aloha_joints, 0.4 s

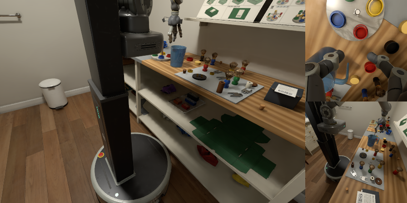R joints -21 46 20 82 -36 63 1, 594 363 1022, 2 1 -100, 88 47 3, 48, tips 0 -38 176, 30 124 157, 0 34 179, -30 124 157. Torso joints 863. Base. Camera -251 -608 1226, 47 69 -55, 84 -55 3
[-0.364, 0.799, 0.358, 1.433, -0.620, 1.102, 0.021, 0.32, 0.000, -0.038, 0.176, 0.030, 0.124, 0.157, 0.000, 0.034, 0.179, -0.030, 0.124, 0.157, 0.863, 0.000, 0.000, 0.000]

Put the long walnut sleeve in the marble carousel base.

[-0.178, 0.587, 0.397, 1.727, -0.581, 1.002, -0.178, 0.25, 0.000, -0.032, 0.176, 0.030, 0.125, 0.157, 0.000, 0.031, 0.178, -0.030, 0.125, 0.156, 0.864, 0.000, 0.000, -0.001]
